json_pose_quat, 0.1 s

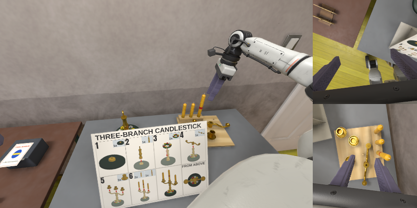R 404 -601 245, 14 12 -98, 64 -77 -1, 50. L 470 170 384, 0 0 -100, 0 -100 0, 128. Base. Head -38 37. Camera 138 -53 599, 63 -49 -60, -61 -79 0
{"right": {"position": [0.404, -0.601, 0.245], "rotation": [0.034, -0.936, -0.340, -0.085], "gripper": 0.050}, "left": {"position": [0.470, 0.170, 0.384], "rotation": [0.000, 1.000, 0.000, 0.001], "gripper": 0.128}, "base": [0.000, 0.000, 0.000], "head": [-0.661, 0.644]}

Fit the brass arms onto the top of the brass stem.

{"right": {"position": [0.383, -0.639, 0.203], "rotation": [0.019, -0.938, -0.341, -0.054]}, "head": [-0.658, 0.644]}
